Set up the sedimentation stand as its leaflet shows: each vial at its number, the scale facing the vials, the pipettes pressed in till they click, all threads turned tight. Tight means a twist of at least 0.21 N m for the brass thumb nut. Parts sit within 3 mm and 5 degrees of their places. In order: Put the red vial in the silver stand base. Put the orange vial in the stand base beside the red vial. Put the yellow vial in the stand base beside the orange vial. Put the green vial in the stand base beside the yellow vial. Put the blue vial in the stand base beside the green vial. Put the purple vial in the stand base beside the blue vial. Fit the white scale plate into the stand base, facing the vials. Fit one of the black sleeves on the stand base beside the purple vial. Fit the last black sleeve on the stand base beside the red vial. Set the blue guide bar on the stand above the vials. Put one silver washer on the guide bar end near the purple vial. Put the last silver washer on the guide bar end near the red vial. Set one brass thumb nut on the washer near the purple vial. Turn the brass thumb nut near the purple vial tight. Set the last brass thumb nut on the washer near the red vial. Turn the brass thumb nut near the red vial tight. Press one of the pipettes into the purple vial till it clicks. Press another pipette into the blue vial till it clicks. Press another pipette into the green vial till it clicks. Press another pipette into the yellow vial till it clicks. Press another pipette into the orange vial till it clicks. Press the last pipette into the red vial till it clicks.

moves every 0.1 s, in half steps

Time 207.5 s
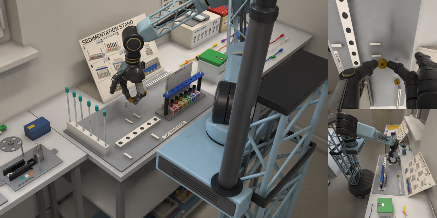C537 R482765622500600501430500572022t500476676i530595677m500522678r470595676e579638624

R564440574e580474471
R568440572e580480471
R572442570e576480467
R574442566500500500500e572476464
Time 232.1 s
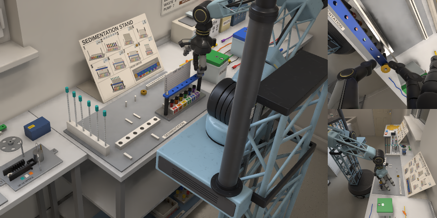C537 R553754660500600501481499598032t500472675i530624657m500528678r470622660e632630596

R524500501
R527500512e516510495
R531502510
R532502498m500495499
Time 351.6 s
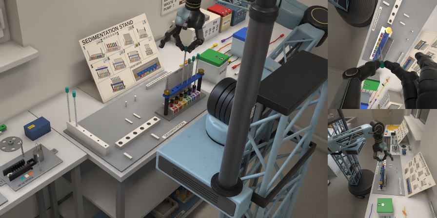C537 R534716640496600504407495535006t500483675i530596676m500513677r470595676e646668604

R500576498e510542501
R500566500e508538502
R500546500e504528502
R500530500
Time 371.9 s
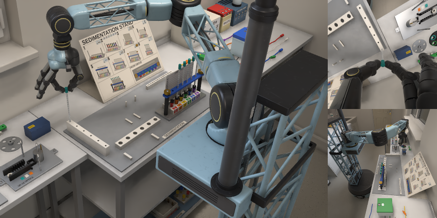C537 R418737591500600500405500468006t500485676i530602673m500515678r470603673e528667629

R500458500e498478494
R500442500i500495502r500494503e502472494
R502442500e502472494
R508454502i500495502e506476496
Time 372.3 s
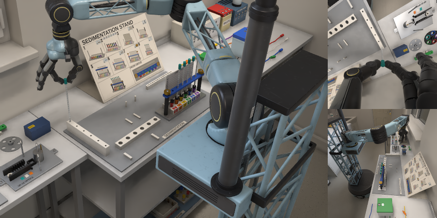C537 R418726591500600500405500468006t500485676i530597675m500515678r470596676e528661628

R524468507500504498500e522482501
R551472517500510500500e553482509
R578470527500514500500e581480513
R598468534500518500500e601478514
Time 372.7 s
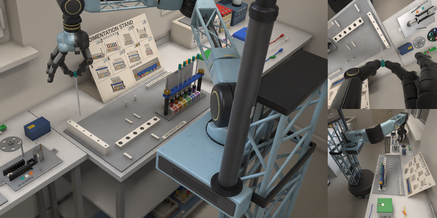C537 R430720595500600500403500475006t500485676i530595676m500515678r470595676e538657629

R604466538500520500500e611482512
R606462538498520500500e615478505
R608462538498520498500e614478499
R606462538498520498500e614478493
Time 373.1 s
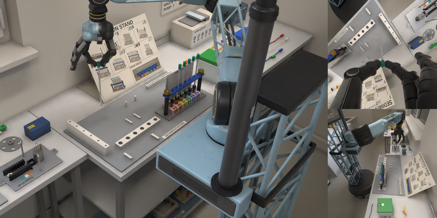C537 R451713603499600500401499489006t500485676i530595676m500515678r470595676e561653631

R606462536498520498500e614482489
R606462538500520500500e613484483
R606460536500520500500e613484477
R606460538500520498500e611488473
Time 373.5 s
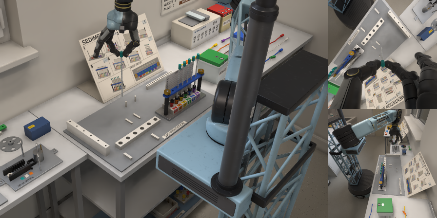C537 R473705610498600500400498503006t500485676i530595676m500515678r470595676e585650628

R606460536498520498500e606488468
R604462538498520498500e606490464
R606462536498520500500e604494460
R606464538500520500500e602494456
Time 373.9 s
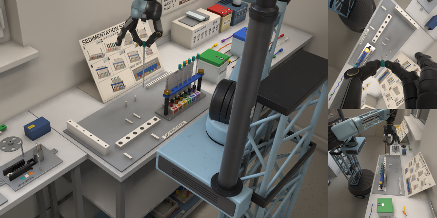C537 R494697618497600499402497517006t500485676i530595676m500515678r470595676e608648621

R606466538500520498500e597496452
R606470538500520498500e591500451
R602480534500518498500e589486441
R592490533500518500500e580466431
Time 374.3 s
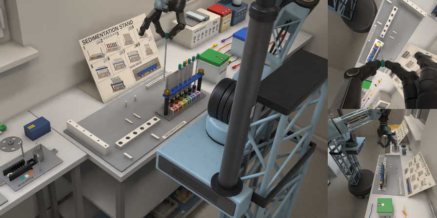C537 R516692626497600500405497530006t500485676i530595676m500515678r470595676e628648610

R572508524500514500500e563474442
R549528517500510498500e542502467
R527542512
R512544505500502500500
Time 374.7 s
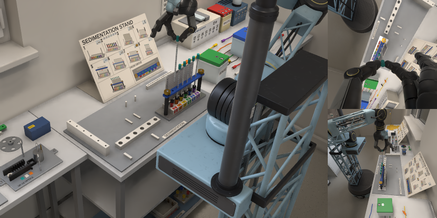C537 R525698629497600499407498536006t500485676i530595676m500515678r470595676e638647602

R502534500
R500518500
R498508500
hold
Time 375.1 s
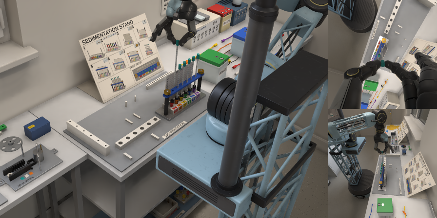C537 R525701629497600500407497536006t500485676i530595676m500515678r470595676e639648603

hold
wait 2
R502502498
R502506496500500502500
R502508496
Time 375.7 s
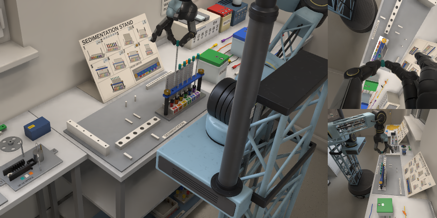C537 R525702629496600500407497536006t500485676i530595676m500515678r470595676e639649602

R500510496
R498510496
R496510496e498508506
R498508496e498510506
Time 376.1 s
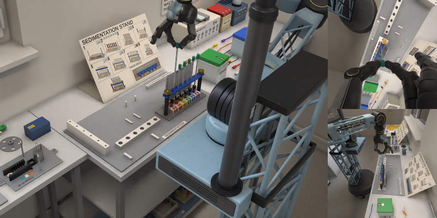C537 R525704628496600500407496536006t500485676i530595676m500515678r470595676e640650603

R498510498
R498510498
R498508498
R500510500
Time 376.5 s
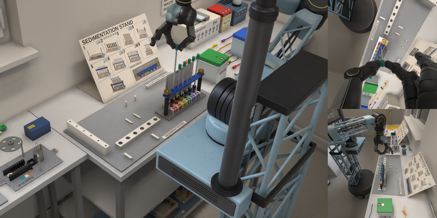C537 R524706628496600500407496536006t500485676i530595676m500515678r470595676e639651603

R500510500
R500510500
R500510500
R500512500
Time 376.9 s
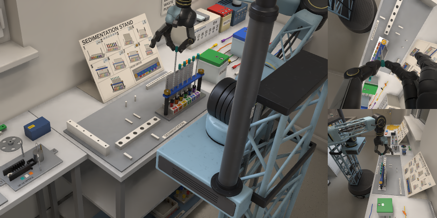C537 R524708628496600500407496536006t500485676i530595676m500515678r470595676e640652603

R500510500
R500506500
hold
hold
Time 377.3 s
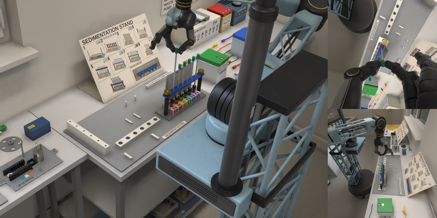C537 R525709628496600500407496536006t500485676i530595676m500515678r470595676e640653603

hold
R500516498t500516493i500501500m500474488r500501499
R500534498t500519491m500470485e502520506
R500558500i500499500r500499500e503532510
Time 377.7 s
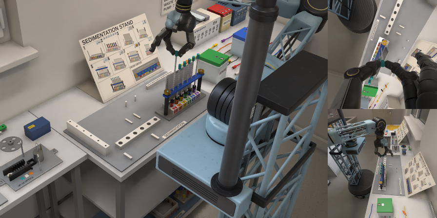C537 R525714628496600500407496536005t500485676i530596676m500514678r470596676e640654604

R500572500i500499500e503538512
R500574500e505538510
R500566500e504534508
R500548500e502526506
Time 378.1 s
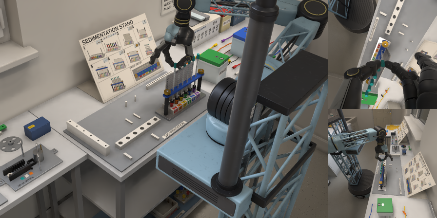C537 R524728628496600499407496536005t500486675i530595676m500514678r470595676e641662606

R500530498e500516504
R500518500e500510502
R500512500e498508502
R500510500
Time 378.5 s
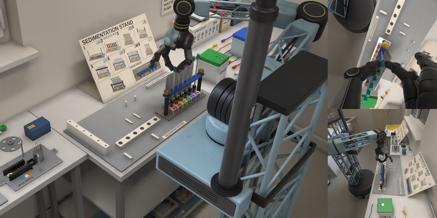C537 R525732628496600500407496536005t500486675i530595676m500514678r470595676e641664607

R500510500
R500512500
R500512500
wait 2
R500506498t500509496m500484493
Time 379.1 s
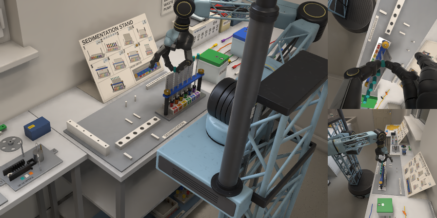C537 R525732628496600500407496536005t500486675i530595676m500514678r470595676e641665607

R500502498500498498500t500499500m500499500
R500502500m500500501
R500500500500498500500m500501500
R500498500500498500500t500499500
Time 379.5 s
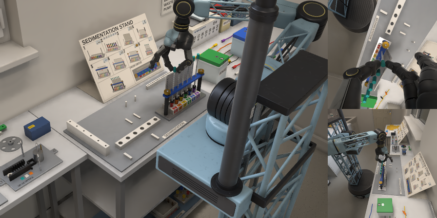C537 R524732628496600500406496535009t500484675i530595676m500517679r470595676e641664607

R500494500500498500500m500500499
R500484500500498500500t500495500i500502499m500504499r500502499
R500470498t500489500i500515492m500508499r500514492e498490498
R500458494500498500500t500487500i500520489m500511500r500520489e498482496
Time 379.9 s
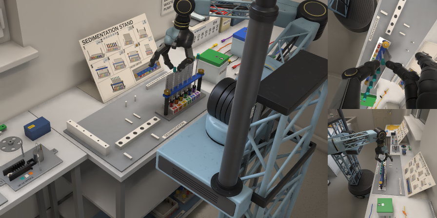C537 R525729628496600500406496534017t500480675i530599674m500520678r470598674e641663606

R497450488500498498500t500487500i500520488m500511500r500518490e494472496
R496432474500496496500t500488500i500515489m500511500r500513491e492456492
R496416464500494496500t500488500i500510492m500511500r500511492e487446489
R496412462500494496500t500489500i500507494m500510500r500508493e487444487
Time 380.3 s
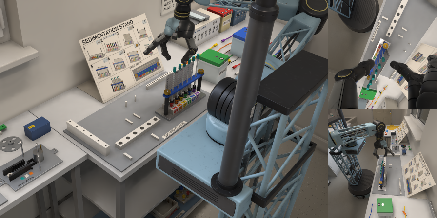C537 R524716623498600500405498531045t500465676i530621660m500534678r470619662e640655605

R496422470500494496500e487454491
R497442478500496496500r500503498e488466495
R497464484
R499484490
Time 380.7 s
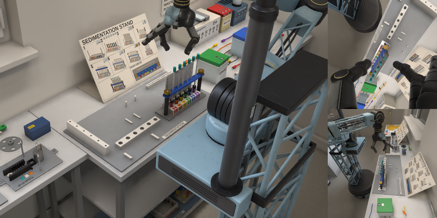C537 R523703618500600501404500528059t500458675i530624657m500540678r470625657e638647603

hold
R500502500
hold
hold
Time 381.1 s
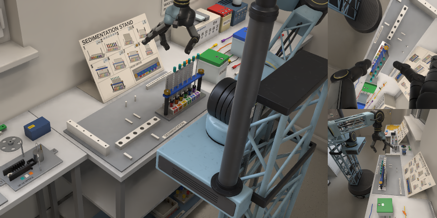C537 R523703618500600500404500529059t500458675i530624657m500540678r470625657e638647603

hold
hold
hold
hold
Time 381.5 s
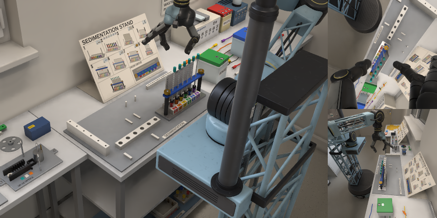C537 R523703618500600500404500529059t500458675i530624657m500540678r470625657e638647603

hold
hold
